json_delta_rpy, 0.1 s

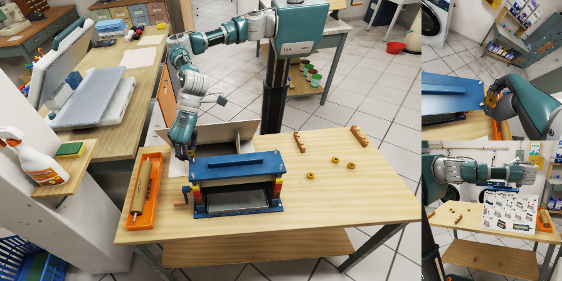R 607 -436 1104, 3 -2 -100, 90 -44 3, 23, tips 15 28 125, 24 66 126, 6 67 125, -10 42 59, -21 41 53. Base. Camera 1078 -307 1630, -70 -8 -71, -2 99 -10

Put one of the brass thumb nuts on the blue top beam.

{"arm": {"position": {"x": 0.5, "y": 0.8, "z": -3.5}, "grip": 0.09}}
